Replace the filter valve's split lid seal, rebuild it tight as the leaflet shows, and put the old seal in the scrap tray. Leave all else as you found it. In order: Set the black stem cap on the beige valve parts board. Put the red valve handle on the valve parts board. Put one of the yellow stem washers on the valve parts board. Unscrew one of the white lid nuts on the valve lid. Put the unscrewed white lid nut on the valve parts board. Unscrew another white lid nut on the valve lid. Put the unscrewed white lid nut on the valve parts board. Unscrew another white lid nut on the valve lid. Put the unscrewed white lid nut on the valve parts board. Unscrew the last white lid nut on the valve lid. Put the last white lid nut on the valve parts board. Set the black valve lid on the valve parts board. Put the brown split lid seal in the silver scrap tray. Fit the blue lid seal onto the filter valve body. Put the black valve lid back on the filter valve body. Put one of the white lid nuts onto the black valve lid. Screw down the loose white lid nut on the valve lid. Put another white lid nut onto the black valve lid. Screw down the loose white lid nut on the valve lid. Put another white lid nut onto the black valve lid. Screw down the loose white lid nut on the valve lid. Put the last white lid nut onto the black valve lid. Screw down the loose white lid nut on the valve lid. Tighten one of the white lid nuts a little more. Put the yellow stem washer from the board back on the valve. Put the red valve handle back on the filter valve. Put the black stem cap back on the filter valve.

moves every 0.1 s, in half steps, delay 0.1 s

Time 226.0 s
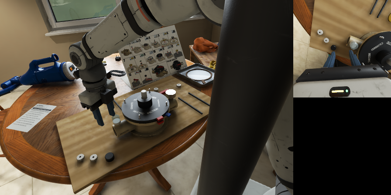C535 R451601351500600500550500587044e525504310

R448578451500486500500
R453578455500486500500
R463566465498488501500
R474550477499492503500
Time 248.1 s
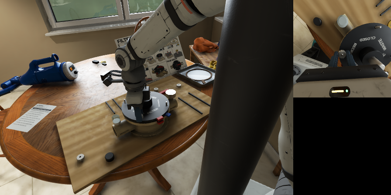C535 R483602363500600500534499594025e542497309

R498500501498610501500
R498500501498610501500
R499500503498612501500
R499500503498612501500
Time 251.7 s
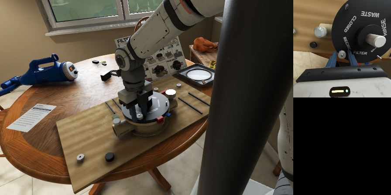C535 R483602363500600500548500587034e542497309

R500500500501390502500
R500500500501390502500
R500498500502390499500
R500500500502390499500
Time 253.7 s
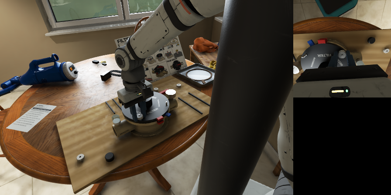C535 R483602363500600500418500442025e542497310

hold
R500500500500546500500
R500500500500594500500
R500500500500610500500
R500500500500610500500
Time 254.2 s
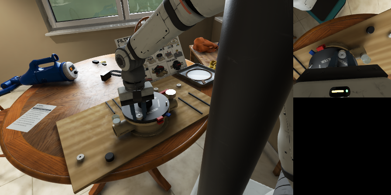C535 R483603363500600500400500494025e542497309

R500500500500610500500
R500500500500610500500
R500500500498610501500
R500500500498610501500
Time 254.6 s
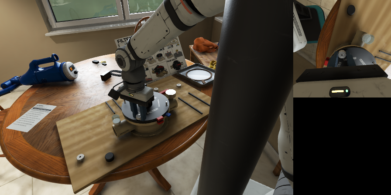C535 R483603363500600500428500570025e542497309

R498500501497610499500
R498500501497610499500
R498500501498612501500
R498498501498612501500
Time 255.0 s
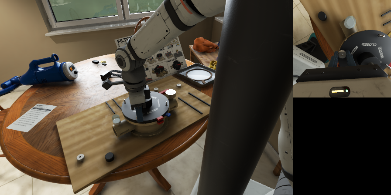C535 R483603363500600501504499600025e542497309

R498500501498610501500
R498500501498610501500
R498498501498610501500
R499498503498610501500
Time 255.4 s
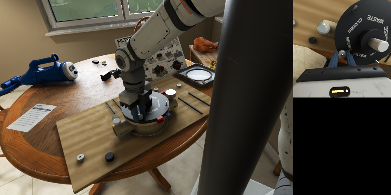C535 R483603363500600501576499564025e542497309

R499498503498610501500
R499500503498612501500
R499500503498612501500
R499500503498610501500
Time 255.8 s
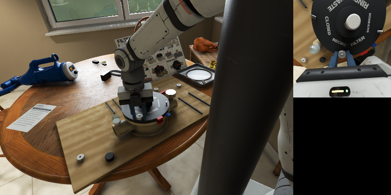C535 R483603363501600500599499486025e542497309

R501500502498610501500
R501498502500612500500
R501498502500610500500
R501500502500610500500
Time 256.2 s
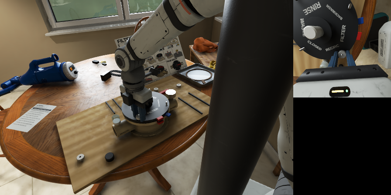C535 R483603363500600500548500412025e542497309

R501500502500610500500
R501500502500610500500
R501500502500612500500
R501498502498604501514
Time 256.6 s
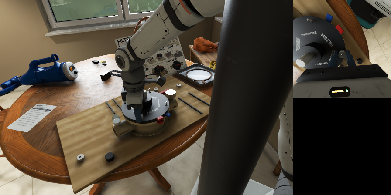C535 R483603363500600500467500406025e542497309

R501498502498564501508
R500500500500522500500
hold
hold
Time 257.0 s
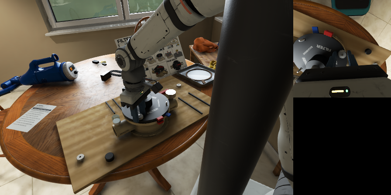C535 R483603363500600500450500413033e542497309

hold
R500498500500456500500
R500498500500412500500
R500500500500396500500
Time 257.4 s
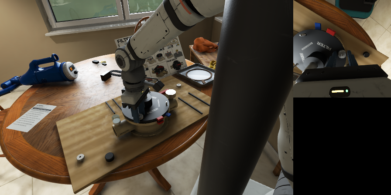C535 R483602363500600500480500402033e542497309

R502500499500394500500
R502500499500394500500
R500500500500396500500
R500500500500396500500
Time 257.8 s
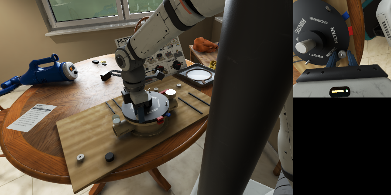C535 R483603363500600500556500417033e542497310

R500500500500394500500
R500500500501394502500
R500500500501396502500
R500498500500396500500
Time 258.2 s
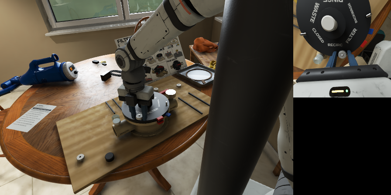C535 R483603363500600500600500492033e542497309

R500498500502394499500
R500500500502394499500
R500500500500396500500
R500500500500396500500
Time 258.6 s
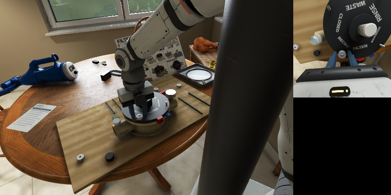C535 R483603363500600500576500566033e542497309

R500500500500402500500
R500500500500438500500
hold
hold
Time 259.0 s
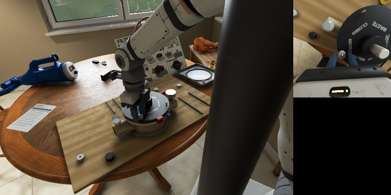C535 R483603363500600500546500589033e542497310

R502498499500500500480
hold
R500500500
hold
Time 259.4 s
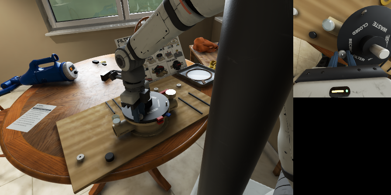C535 R483603363500600500546500589025e542497309

hold
hold
R501500502500544500500
R501500502500588500500
R500500500500604500500
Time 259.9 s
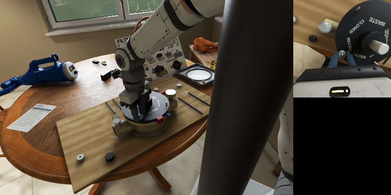C535 R483603363500600500578500562025e542497309

R500500500500606500500
R500500500500606500500
R500500500500606500500
R500500500498606501500
